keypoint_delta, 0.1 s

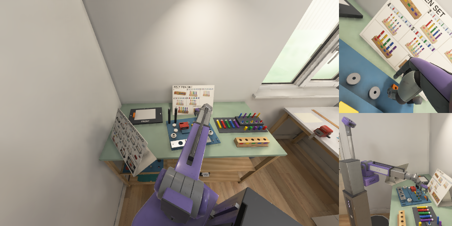R 261 794 783, 0 100 0, -17 0 99, 13, tips 15 25 122, 15 69 123, 7 37 87, -9 31 78, -18 32 70. Base. Head -49 44. Camera 1668, 0 69 72, 100 0 0

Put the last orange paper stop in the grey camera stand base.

R504498502499501504500501495t500500500i500500500m500500500r500500500l500500500 B500500500
